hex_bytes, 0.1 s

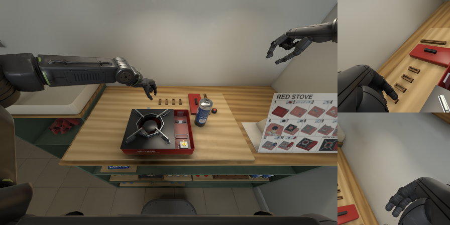R 358 158 391, -16 95 26, -51 -30 81, 20, tips 13 23 104, 20 56 106, 5 56 105, -8 34 56, -18 33 50. L -79 365 441, 20 97 -9, -40 -1 -92, 14, tips 12 -20 104, 13 -58 105, 6 -36 62, -8 -34 55, -18 -33 50. Base. Head 0 48. Camera 566, 0 74 67, 100 0 0

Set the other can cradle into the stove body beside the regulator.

800800800800800800C248008008008008008008008008008008008008008008007347B08177A781395DD3C800800800800800800800800800800800800800800800800800800800800
